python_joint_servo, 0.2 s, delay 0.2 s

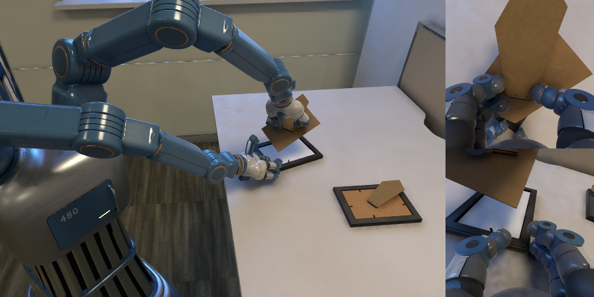R joints -37 103 15 51 136 20 -96, 445 459 31, 30 88 -38, 96 -28 10, 22, tips 0 -22 116, 15 19 117, -15 25 118. L joints -5 57 -66 92 27 24 144, 436 569 120, 2 48 -88, 96 23 14, 29, tips 0 26 107, 15 -26 109, -15 -25 108. Torso joints 155. Camera 844 -246 712, -50 61 -61, 77 63 -1
right.servo_j([-0.639, 1.799, 0.254, 0.893, 2.369, 0.358, -1.671])
right.gripper.move(0.022)
right.move_thumb(0.000, -0.022, 0.116)
right.move_index(0.015, 0.019, 0.117)
right.move_middle(-0.015, 0.025, 0.118)
left.servo_j([-0.081, 1.003, -1.148, 1.604, 0.464, 0.419, 2.505])
left.gripper.move(0.029)
left.move_thumb(0.000, 0.026, 0.107)
left.move_index(0.015, -0.026, 0.109)
left.move_middle(-0.015, -0.025, 0.108)
torso.move(0.155)

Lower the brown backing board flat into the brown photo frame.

right.servo_j([-0.641, 1.806, 0.249, 0.885, 2.372, 0.350, -1.674])
right.gripper.move(0.013)
right.move_thumb(0.000, -0.018, 0.114)
right.move_index(0.015, 0.018, 0.116)
right.move_middle(-0.015, 0.018, 0.115)
left.servo_j([-0.080, 1.003, -1.148, 1.603, 0.464, 0.420, 2.506])
left.gripper.move(0.025)
left.move_thumb(0.000, 0.024, 0.106)
left.move_index(0.015, -0.024, 0.108)
left.move_middle(-0.015, -0.024, 0.108)
